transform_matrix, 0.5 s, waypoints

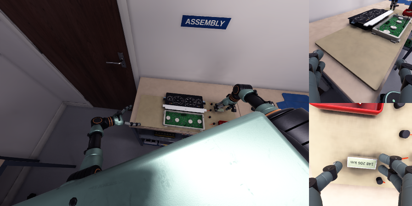R 317 -629 50, 0 0 -100, 32 95 0, 66, tips 0 -42 146, 12 41 147, -12 40 147. L 478 -5 78, 15 -89 -42, -99 -16 0, 126, tips 0 75 145, 12 -74 147, -12 -74 147. Base. Head -20 60. Camera 115 -25 828, 47 -17 -87, -34 -94 0
right matrix: -0.949 0.316 -0.001 0.317 0.316 0.949 0.004 -0.629 0.003 0.004 -1.000 0.050; gripper: 0.066; thumb: 0.000 -0.042 0.146; index: 0.012 0.041 0.147; middle: -0.012 0.040 0.147
left matrix: 0.066 -0.987 0.147 0.478 -0.419 -0.162 -0.893 -0.005 0.905 -0.002 -0.424 0.078; gripper: 0.126; thumb: 0.000 0.075 0.145; index: 0.012 -0.074 0.147; middle: -0.012 -0.074 0.147
base: 0.000 0.000 0.000
head: -0.350 1.046

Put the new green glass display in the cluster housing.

right matrix: -0.945 0.327 0.002 0.317 0.327 0.945 0.000 -0.629 -0.002 0.001 -1.000 0.030; gripper: 0.072; thumb: 0.000 -0.045 0.146; index: 0.012 0.044 0.147; middle: -0.012 0.044 0.147
left matrix: 0.066 -0.987 0.147 0.478 -0.419 -0.161 -0.893 -0.005 0.905 -0.002 -0.425 0.078
head: -0.349 1.046
